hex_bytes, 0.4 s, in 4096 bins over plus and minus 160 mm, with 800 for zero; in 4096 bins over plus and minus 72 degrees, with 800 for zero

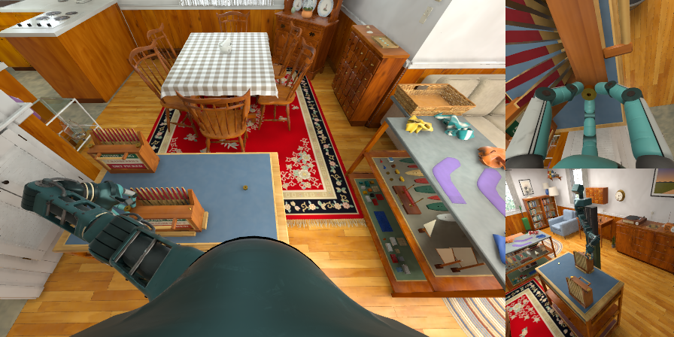R -473 625 271, 0 100 6, -70 4 -72, 22, tips 0 -20 153, 16 9 152, -17 10 153. Base. Camera 1692, 0 81 59, 100 0 0

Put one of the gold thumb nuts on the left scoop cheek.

7FA8017FD7FE80635ECE48007CE7F78198108017DF8167FA800800800
